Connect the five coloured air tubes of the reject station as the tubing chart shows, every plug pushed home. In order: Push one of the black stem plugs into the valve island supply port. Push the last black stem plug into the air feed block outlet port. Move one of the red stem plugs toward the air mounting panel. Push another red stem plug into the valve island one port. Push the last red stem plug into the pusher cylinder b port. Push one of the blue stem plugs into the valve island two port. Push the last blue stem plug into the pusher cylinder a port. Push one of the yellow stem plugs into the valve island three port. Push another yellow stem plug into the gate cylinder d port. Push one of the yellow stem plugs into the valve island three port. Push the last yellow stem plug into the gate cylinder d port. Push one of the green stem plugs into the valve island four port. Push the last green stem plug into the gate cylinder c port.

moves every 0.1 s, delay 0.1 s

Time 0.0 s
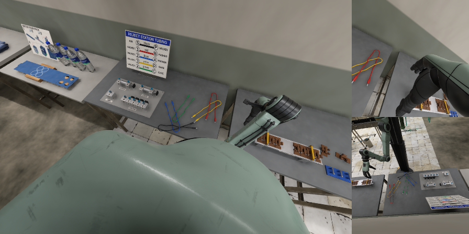C561 R604639333500600500561500579115t519487648i527625649m505626650r484626645e548650276 E537562

hold
B500500501
B500500504
B500500508
B500500513
B500500517
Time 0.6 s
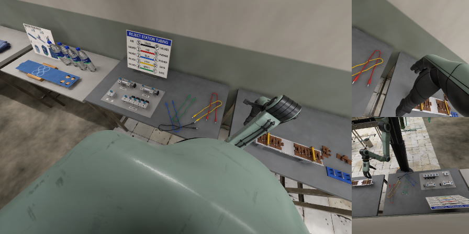C561 R604639333500600500561500579115t519487648i527625649m505626650r484626645e547650276 E537562

B500500521
B500500525
R499500501 B500500529
B500500532
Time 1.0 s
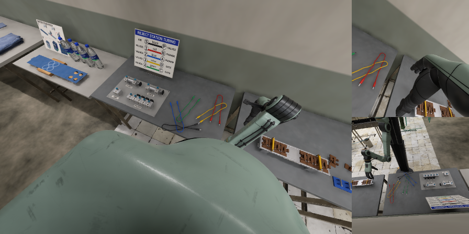C561 R604639333500600500561500579115t519487648i527625649m505626650r484626645e548650276 E537562

B500500535
B500500539
B500500543
B500500546
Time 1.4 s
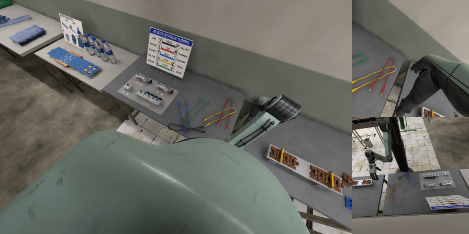C561 R604639334500600500561500579115t519487648i527625649m505626650r484626645e547650276 E537562

B500500549
B500500551
B500500554
B500500557
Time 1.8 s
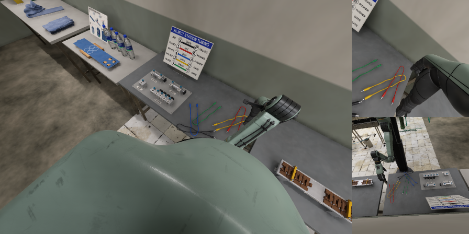C561 R604639334500600500561500579115t519487648i527625649m505626650r484626645e547650276 E537562

B500500559
B500500561
B500500563
B500500565
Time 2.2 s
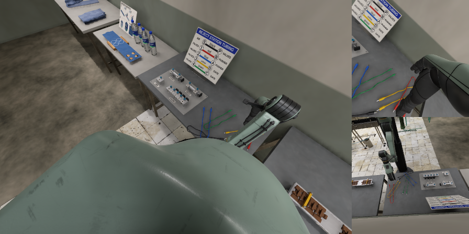C561 R604639334500600500561500579115t519487648i527625649m505626650r484626645e547650276 E537562

R499500500 B500500566
B500500568
B500500569
B500500569
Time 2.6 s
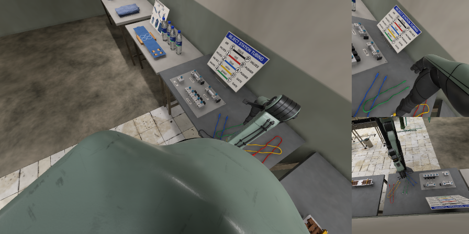C561 R604639334500600500561500579115t519487648i527625649m505626650r484626645e547650276 E537562

B500500569
B500500570
B500500570
B500500570
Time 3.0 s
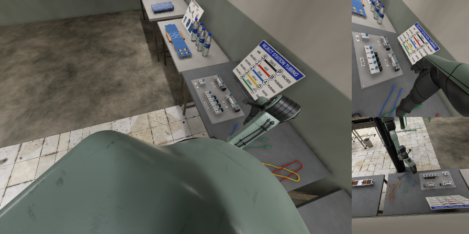C561 R604639334500600500561500579115t519487648i527625649m505626650r484626645e547650276 E537562

B500500570
B500500569
B500500567
B500500566
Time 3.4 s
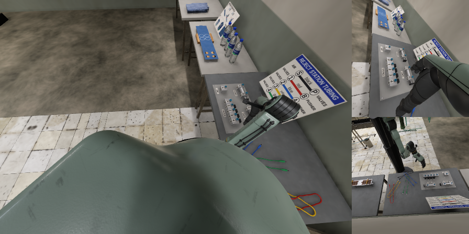C561 R604639334500600500561500579115t519487648i527625649m505626650r484626645e547650276 E537562

B500500565
B500500564
B500500561
B500500559
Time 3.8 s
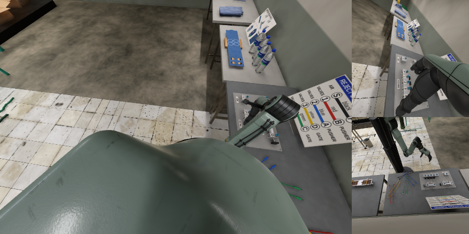C561 R604639334500600500561500579115t519487648i527625649m505626650r484626645e547650276 E537562

B500500558
B500500555
B500500551
B500500549
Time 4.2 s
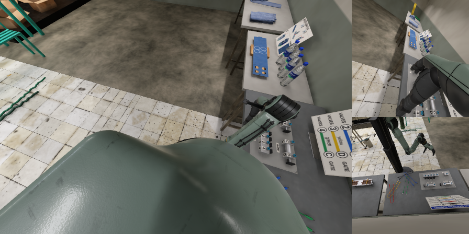C561 R604639334500600500561500579115t519487648i527625649m505626650r484626645e547650276 E537562

B500500546
B500500543
B500500539
R501500500 B500500536
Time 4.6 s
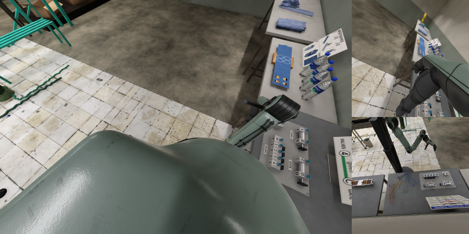C561 R604639334500600500561500579115t519487648i527625649m505626650r484626645e547650276 E537562

B500500533
B500500529
R500499499 B500500525
B500500521
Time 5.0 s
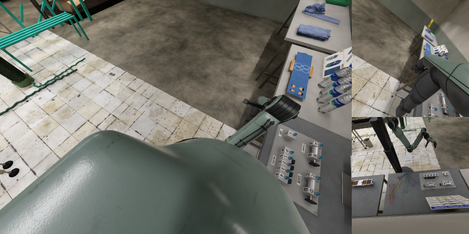C561 R604639334500600500561500579115t519487648i527625649m505626650r484626645e547650276 E537562

B500500517
B500500513
B500500509
B500500505
